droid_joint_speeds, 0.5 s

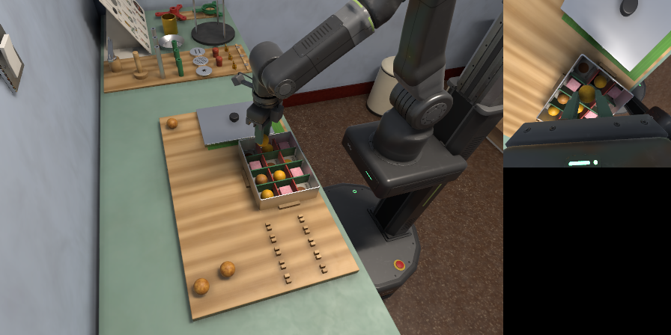R joints -1 30 97 0 54 49, 493 -54 130, 0 0 -100, -74 -68 0, 29. Torso joints 427. Base. Camera 721 536 749, -21 -61 -77, -96 28 3

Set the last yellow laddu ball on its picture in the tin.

[-0.18, -0.22, 0.47, -0.01, -0.26, 0.21, 0.75, 0.000, 0.000, 0.000, 0.000]
